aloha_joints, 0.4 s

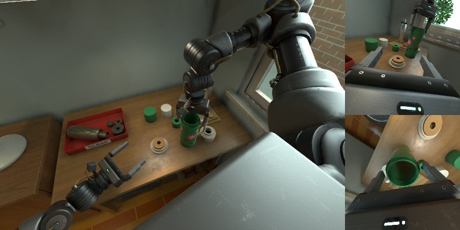R joints 112 48 -119 134 -72 2 -135, 393 -313 182, 0 0 -100, 79 61 0, 102. L joints 45 34 -99 111 19 4 -137, 410 -42 130, 26 -97 0, -97 -26 0, 102. Torso joints 747. Base. Camera 115 -41 660, 55 -35 -76, -54 -84 0
[0.788, 0.602, -1.727, 1.938, 0.326, 0.063, -2.387, 0.92, 1.955, 0.843, -2.075, 2.340, -1.250, 0.039, -2.364, 0.93, 0.747, 0.000, 0.000, 0.000]

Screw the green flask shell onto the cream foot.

[0.785, 0.602, -1.728, 1.934, 0.327, 0.067, -2.389, 0.92, 1.812, 0.826, -2.123, 2.281, -1.183, -0.114, -2.415, 0.93, 0.749, 0.000, 0.000, 0.000]
